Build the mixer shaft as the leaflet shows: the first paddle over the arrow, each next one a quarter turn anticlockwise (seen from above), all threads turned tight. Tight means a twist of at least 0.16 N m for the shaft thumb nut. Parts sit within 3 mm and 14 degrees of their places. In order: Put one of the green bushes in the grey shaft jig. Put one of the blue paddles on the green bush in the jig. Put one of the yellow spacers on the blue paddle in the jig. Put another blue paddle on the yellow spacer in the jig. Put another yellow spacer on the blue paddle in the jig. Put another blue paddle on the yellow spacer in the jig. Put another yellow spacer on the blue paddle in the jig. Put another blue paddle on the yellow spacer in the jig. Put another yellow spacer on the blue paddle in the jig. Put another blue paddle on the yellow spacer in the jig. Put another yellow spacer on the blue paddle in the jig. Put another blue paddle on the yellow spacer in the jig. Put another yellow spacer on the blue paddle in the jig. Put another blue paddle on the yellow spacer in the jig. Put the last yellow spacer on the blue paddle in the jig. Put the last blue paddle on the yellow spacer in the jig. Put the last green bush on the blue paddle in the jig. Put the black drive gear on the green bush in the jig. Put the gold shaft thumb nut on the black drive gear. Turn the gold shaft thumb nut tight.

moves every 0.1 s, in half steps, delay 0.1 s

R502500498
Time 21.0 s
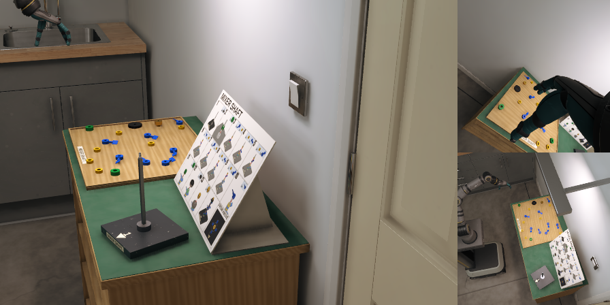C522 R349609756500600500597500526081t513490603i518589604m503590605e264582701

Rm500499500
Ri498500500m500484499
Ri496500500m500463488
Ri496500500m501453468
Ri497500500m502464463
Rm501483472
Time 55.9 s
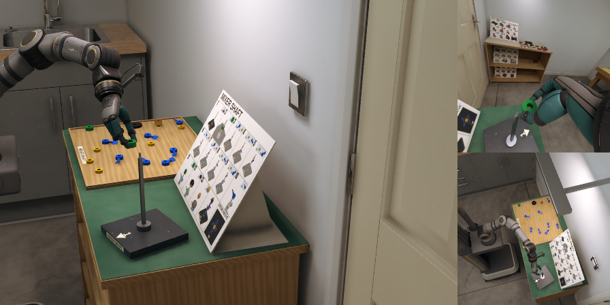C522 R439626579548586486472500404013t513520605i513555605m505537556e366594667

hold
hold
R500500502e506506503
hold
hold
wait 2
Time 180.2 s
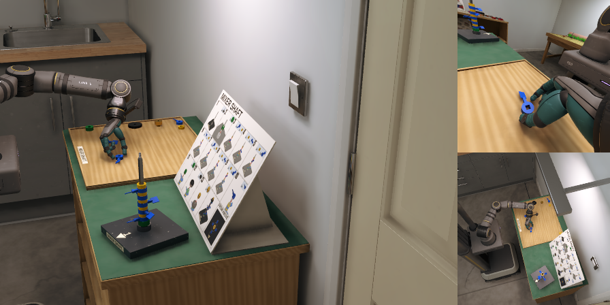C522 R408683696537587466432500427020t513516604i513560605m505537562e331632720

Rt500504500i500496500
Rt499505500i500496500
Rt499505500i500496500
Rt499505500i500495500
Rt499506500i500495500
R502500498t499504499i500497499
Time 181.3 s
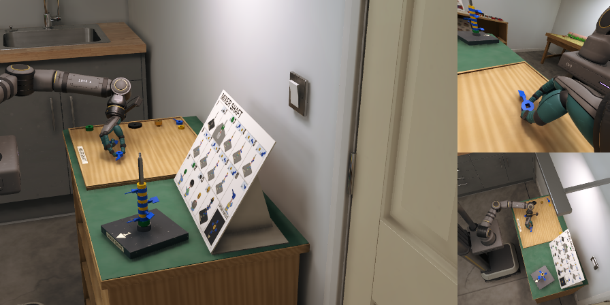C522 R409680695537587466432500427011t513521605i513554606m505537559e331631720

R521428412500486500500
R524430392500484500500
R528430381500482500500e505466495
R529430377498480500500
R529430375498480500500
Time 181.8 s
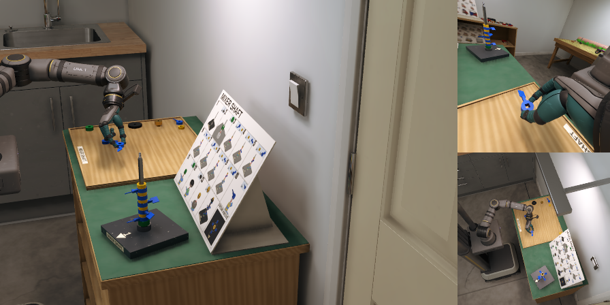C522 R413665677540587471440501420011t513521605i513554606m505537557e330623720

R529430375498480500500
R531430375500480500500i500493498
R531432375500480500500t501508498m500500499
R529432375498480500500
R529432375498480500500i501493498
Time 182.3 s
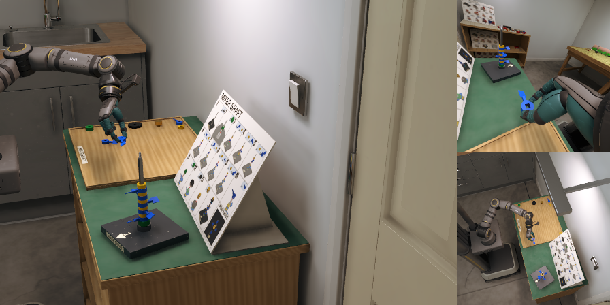C522 R419652652543587477452501412011t513522605i513553606m505537557e336614716

R529434375498480500500m500500499
R531436373500480500500
R532440369500480498500
R532444369500480498500
R532450367498480498500
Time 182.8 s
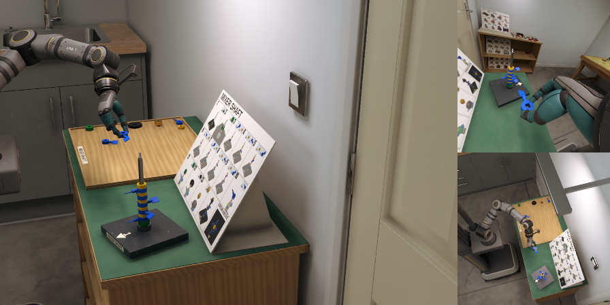C522 R425639627546587483464500407011t514522605i513553606m505537556e345602706

R532454365498480500500
R533460363498480500500
R533466363500480500500e548464396
R533472363500480498500
R532478367500480498500
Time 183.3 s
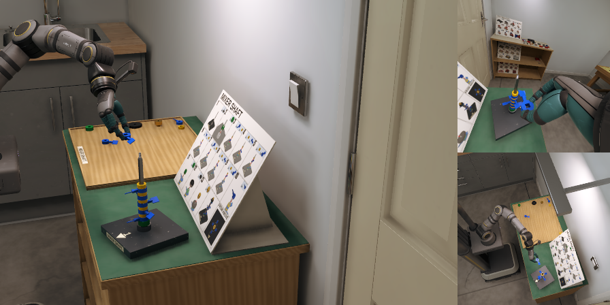C522 R432630600548587489478500403011t514522605i513553606m505537556e355592688

R530484383498484498500
R524490407500486498500
R517494442
R508498471
Rt500506499
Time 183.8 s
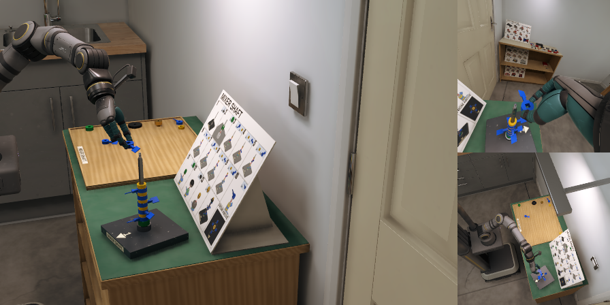C522 R437628580549587494487500401011t514522605i513553606m505537556e362589669

Ri501494499
Rm500500501
hold
Rt500506499
hold
R500502502
hold
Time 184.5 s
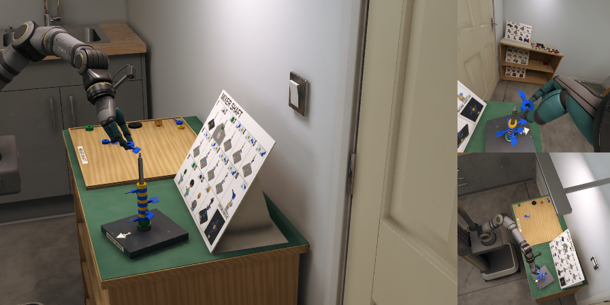C522 R437628580550587494488500401011t513522605i513554606m505537557e362589667

hold
hold
R520502499
R537508495500502500500
R541520496
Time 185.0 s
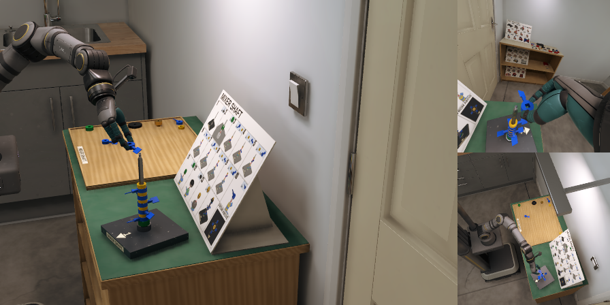C522 R438628580550587494488500401011t513522605i513554606m505537557e362589667

R531532497
R514540498
R504548499
R502568500
R502584500
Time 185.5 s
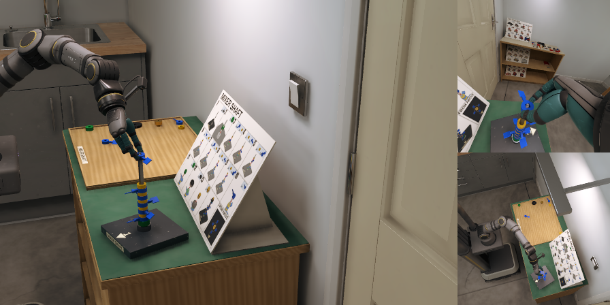C522 R443635580549587494487500401011t513522605i513554606m505537557e366594665

R500586500
R500576500
R500550500
hold
hold
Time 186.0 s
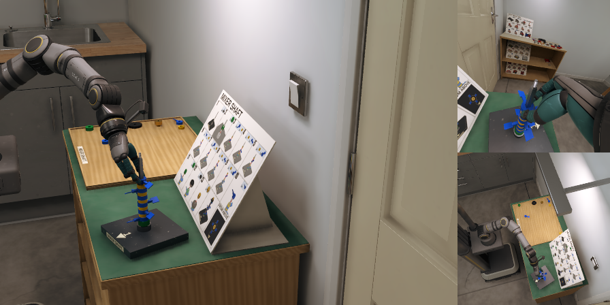C522 R443650580550587494487500401011t513522605i513554606m505537557e369598666

hold
hold
R500498500t500503499i500497499
Rt499500500i500499500
R500496500t500499500i500501500
R498494502t500498500i500502500
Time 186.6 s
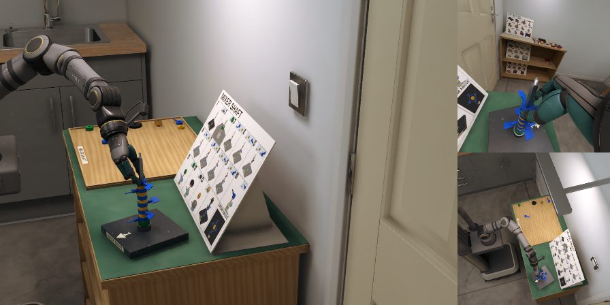C522 R443650580549587494487500401012t513521605i513554606m505537557e369598666

R494482501t500498500i500502500
R483470504t500497500i500503500
R460462510t500493500i500509500m500500502
R438462521t500489499i500513499m500499503
R433470545500498500500t500492499m500499503
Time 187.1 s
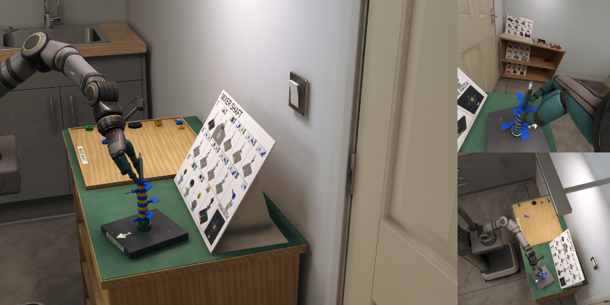C522 R440647580550587494487500401018t513517605i513559606m505537557e367595668

R442480566500496500500i500506499m500500503
R465492596500494500500t500499500m500500503e448480579
R486502619500494500500
R502508634500494498500
R509512641500492498500i500499500
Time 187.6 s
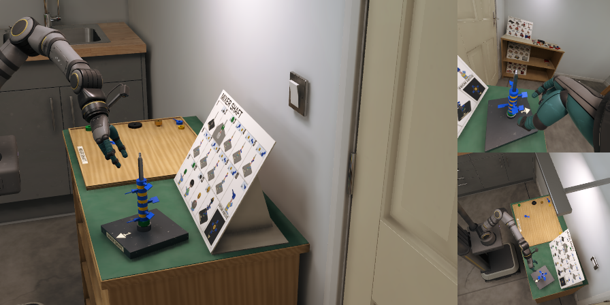C522 R431643594550586495490500401031t513509604i513569605m505536562e356588680

R511512641500492498500
R511512641500492500500
R511512641500492500500
R511512641500492498500
R511512641500492498500
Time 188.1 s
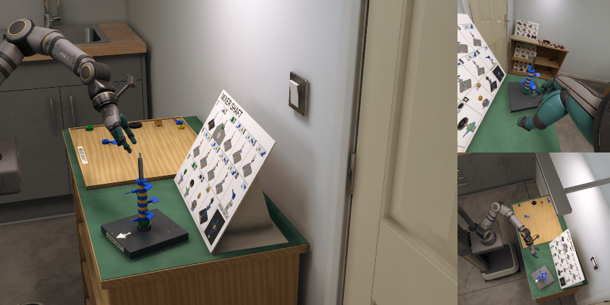C522 R432645623551586497495500400030t513510604i513568605m505536562e347593698

R511512641500492498500
R512512639500492498500
R512512639500492498500
R512512639500490498500
R511514641502488498500
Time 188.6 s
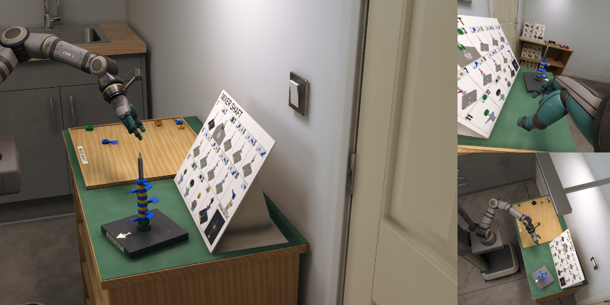C522 R435647651553585500500500400030t513510604i513568605m505536562e337601710

R512516639502484498500
R512518639500482498500
R512518639501478496500
R510520639501476496500
R510520637503472494500
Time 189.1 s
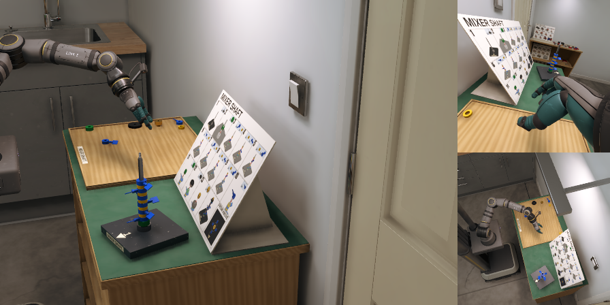C522 R437651680554584505510500401030t513510604i513568605m505536562e329607716

R512522637503470494500
R512522635503468492500
R512522637503468492500
R512522635503468492500e492530511
R512524635503468494500e500534510
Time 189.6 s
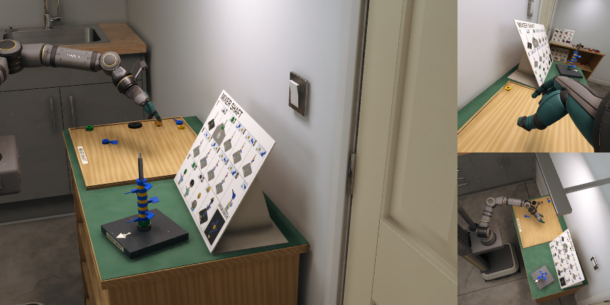C522 R439655708556581518530500405030t513510604i513568605m505536562e325612718

R512524635503466494500
R512524635503466494500
R512524635505466493500
R514522636505468493500
R512526635505468495500
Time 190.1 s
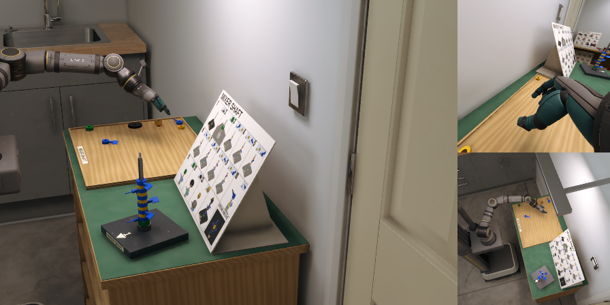C522 R442659736554579531551499414030t513510604i513568605m505536562e327618720

R514528634505468495500
R514540621505468495500
R517552606507472495500
R518560571505480497500
R516562541504486499500
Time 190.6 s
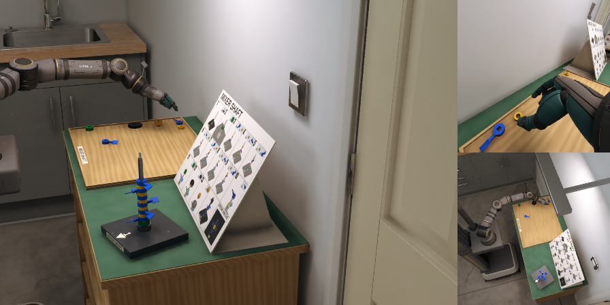C522 R444666763548576544568499427030t513510604i513568605m505536562e336627718

R512546516
hold
hold
hold
hold
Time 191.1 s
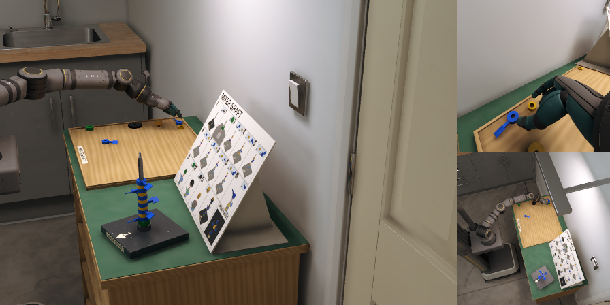C522 R446675768546574548572500431030t513510604i513568605m505536562e341632716

hold
hold
R501496496
hold
R501496496
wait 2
R514508490t500503500i500497500
R527518482t500505500i500495500
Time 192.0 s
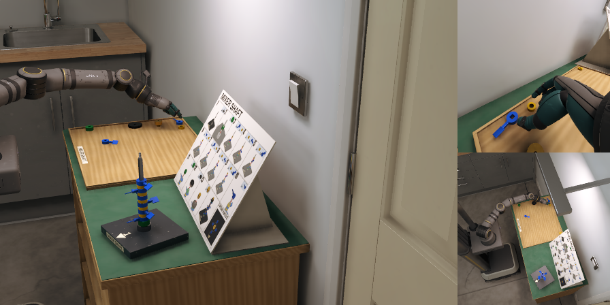C522 R446675768546574548572500431030t513510604i513568605m505536562e341632717

R536532473t500505500i500495500
R534540475t500505500i500495500
R525544480t500504500i500496500
R514540488t500504500i500496500
R507528493t500504500i500496500
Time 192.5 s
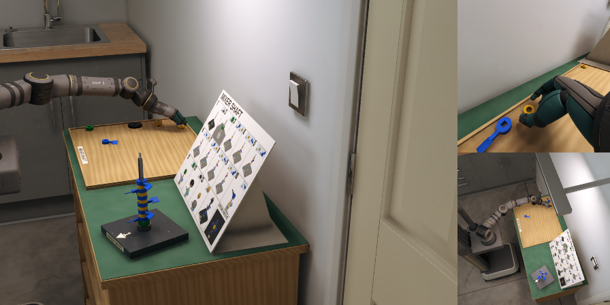C522 R452681764546575548572500431020t513516604i513561605m505536562e346635714

R503514496t500504500i500496500
Rt500504500i500496500
Rt500504500i500496500
Rt499504500i500496500
Rt499505500i500496500
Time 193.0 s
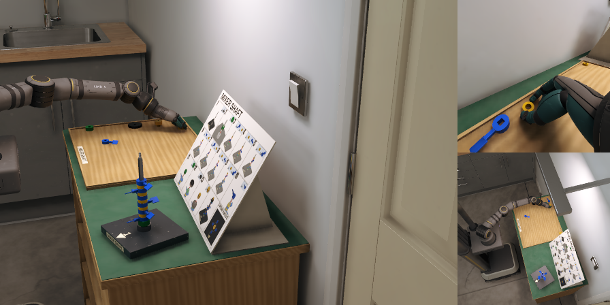C522 R452684764546574548572500431013t514521605i513556605m505536562e347637713

Rt499505500i500495500
Rt499505500i500495500
R500488498t499503499i500497499
R501466494500502500500t500506498i501494498m500500498
R499444480500506500500t500505498i501496498m500500497
R495432455500514500500t500506499i500495499
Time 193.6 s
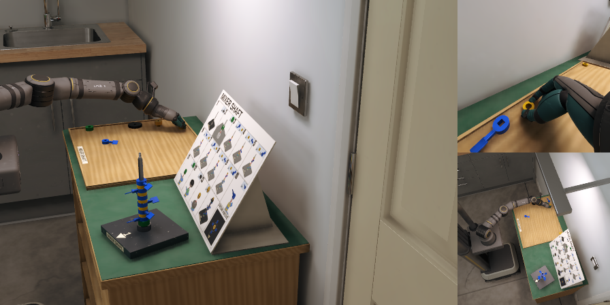C522 R452683764546574548572500431009t513524605i513553605m505536562e347637713

R491434424500522500500i500495499m500500497
R487438397500530500500e438452525
R486442379500534500500i501494499m500500498e442458522
R485442370500536500500
R486440366500538500500
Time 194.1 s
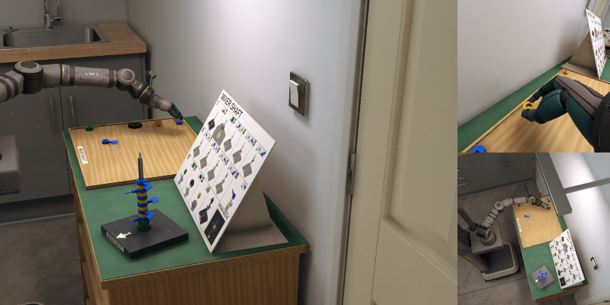C522 R451670749553574541562500421008t513524605i513553606m505537558e337627718

R486440364500540500500
R488442365498540500500t501507498i501494498
R488442367498540500500i501493498m500500499
R488442367498540500500
R488442367500538500500
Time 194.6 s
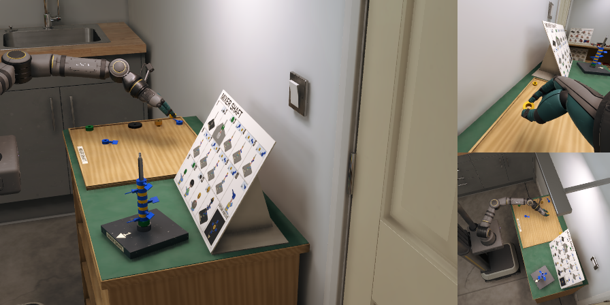C522 R448658722562574526539500408008t513524605i513553606m505537557e330619719

R488442367500538500500m500500499
R488442367500538500500t500506499i500494499
R487442369500538500500i501494498e515484492
R487444369500538500500i501495499
R490446367500538500500m500500501
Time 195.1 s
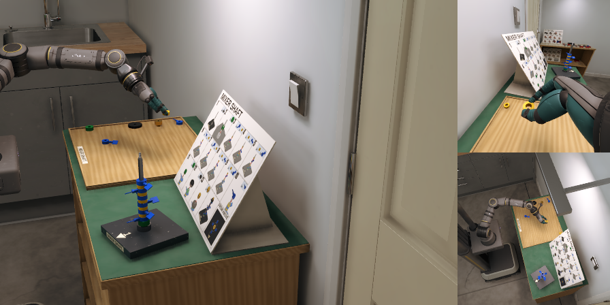C522 R446647695567574509514500401008t513524605i513553606m505537556e331614718

R490448365500536500500
R490452363500534500500
R488456363500532502500
R488460361500528500500
R488464361498526500500
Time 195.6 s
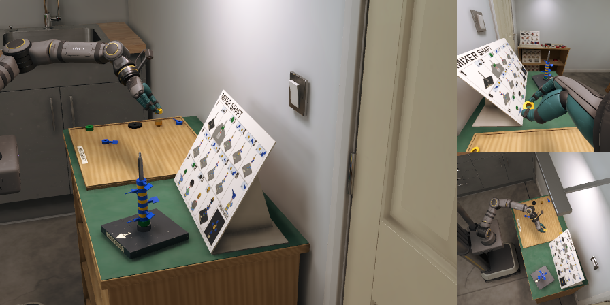C522 R443637668567574493489501401008t513525605i513554606m505537557e337610714

R487468358498522500500
R487474358500520500500
R487478357500518500500
R487484355500516500500
R489488355500514500500
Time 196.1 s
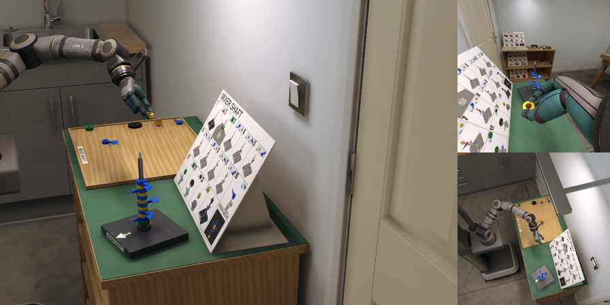C522 R441630639565574483474500404008t513525605i513554606m505537557e345604708

R487492355500510500500t501505499i500494498
R487494355500510500500
R487494355498508500500e551482433
R487494355498508500500
R487496357498508500500
